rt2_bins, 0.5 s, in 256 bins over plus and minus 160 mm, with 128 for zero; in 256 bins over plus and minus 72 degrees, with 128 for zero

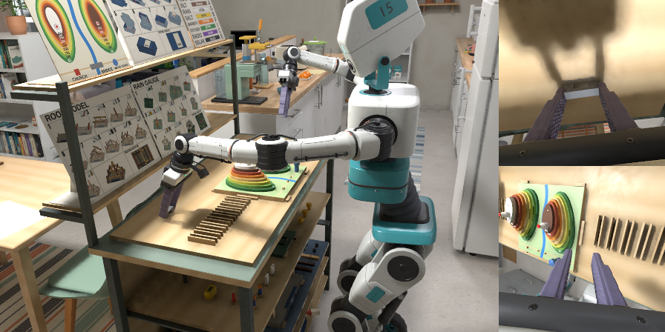R 449 -277 1073, 3 50 -86, -6 -86 -50, 33. L 694 331 898, 37 0 -93, 2 100 0, 53. Base. Camera 8 1482 1574, 30 -88 -38, -95 -31 -4

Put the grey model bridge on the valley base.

0 128 128 128 128 128 128 190 92 92 178 128 128 127 169 128 128 128
